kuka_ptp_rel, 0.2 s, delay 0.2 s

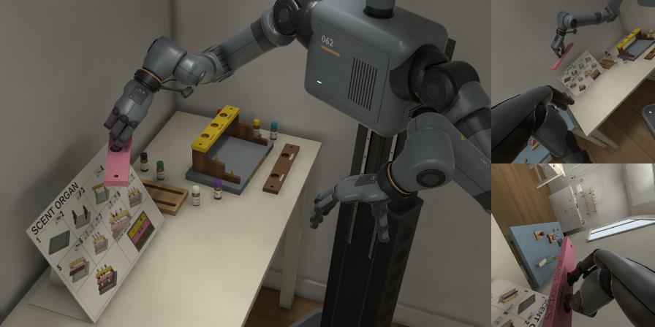R joints 13 46 -13 128 28 -70 -9, 588 -257 465, 44 -31 -84, 74 66 14, 4, tips 16 32 123, 25 60 125, 6 45 64, -14 42 57. L joints 7 59 22 127 101 -99 -28, 432 303 521, 1 0 -100, -36 93 -1, 96, tips 17 13 122, 29 -106 123, 6 -107 125, -18 -107 121. Torso joints 925. Base. Camera 1185 835 1308, -54 -60 -59, -76 65 4

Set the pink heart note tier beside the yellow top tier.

R: PTP_REL {A1 -0.31, A2 0.09, A3 0.28, A4 0.13, A5 0.17, A6 0.14, A7 -0.13}
R: GRIP(0.0)
L: PTP_REL {A1 0.15, A2 0.04, A3 -0.21, A4 0.16, A5 -0.08, A6 0.11, A7 0.24}
SET_base({forward 0.0, left 0.0, turn_left -2.78})
